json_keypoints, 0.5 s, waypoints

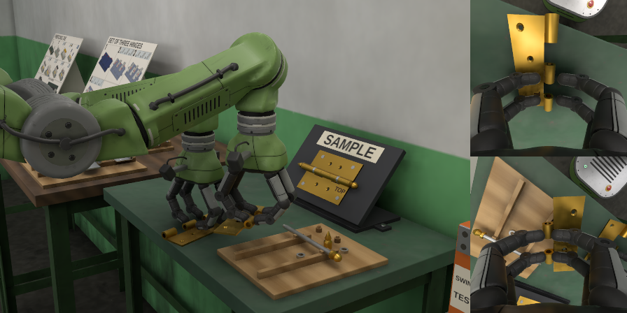R 494 -217 63, 0 0 -100, -57 82 0, 7, tips 18 -12 130, 18 11 130, -18 12 130, -18 -12 130. L 478 -53 0, 0 0 -100, -29 96 0, 22, tips 18 19 130, 18 -19 130, -18 -19 130, -18 19 130. Base. Camera 25 -913 415, 50 82 -28, 85 -53 0
{"right": {"points": [494.3, -216.6, 182.8, 502.1, -227.9, 62.8, 486.4, -205.6, 62.8], "thumb": [18.4, -11.8, 129.6], "index": [18.4, 11.4, 130.1], "middle": [-18.4, 11.5, 130.2], "ring": [-18.4, -11.7, 130.1]}, "left": {"points": [478.7, -53.3, 120.0, 472.2, -33.2, 0.0, 484.4, -73.0, -0.1], "thumb": [18.4, 18.9, 130.0], "index": [18.4, -18.7, 130.0], "middle": [-18.4, -19.0, 129.9], "ring": [-18.4, 18.8, 130.1]}, "base": [0.0, 0.0, 0.000]}

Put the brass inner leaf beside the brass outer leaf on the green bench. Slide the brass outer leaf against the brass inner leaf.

{"right": {"points": [494.3, -216.6, 183.3, 499.9, -224.9, 63.3, 488.5, -208.5, 63.3], "thumb": [18.4, -1.8, 123.5], "index": [18.4, -5.6, 118.1], "middle": [-18.4, -4.5, 120.1], "ring": [-18.4, 4.2, 121.1]}, "left": {"points": [478.1, -52.4, 155.5, 471.5, -32.1, 35.5, 483.8, -72.4, 35.4], "thumb": [18.4, 18.9, 131.0], "index": [18.4, -19.4, 130.9], "middle": [-18.4, -19.6, 130.9], "ring": [-18.4, 19.0, 130.1]}, "base": [-0.2, 0.0, 0.000]}
